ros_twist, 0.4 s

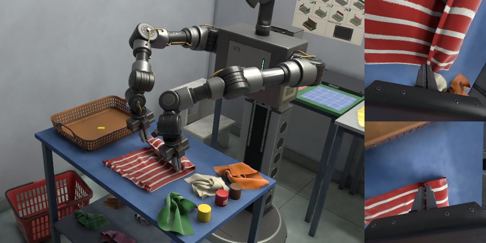R 549 -191 56, -24 3 -97, -96 12 25, 7. L 591 42 50, -24 3 -97, -96 12 24, 2. Base. Camera 1591 918 947, -67 -58 -47, -68 73 7

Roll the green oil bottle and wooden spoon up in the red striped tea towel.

right_twist: {linear: {x: 0.002, y: 0.000, z: -0.026}, angular: {x: 0.00, y: 0.00, z: 0.00}}
right_gripper: {position: 0.007}
left_twist: {linear: {x: -0.001, y: -0.003, z: -0.023}, angular: {x: -0.01, y: -0.05, z: -0.02}}
left_gripper: {position: 0.004}
cmd_vel: {linear: {x: 0.000, y: 0.000}, angular: {z: 0.000}}
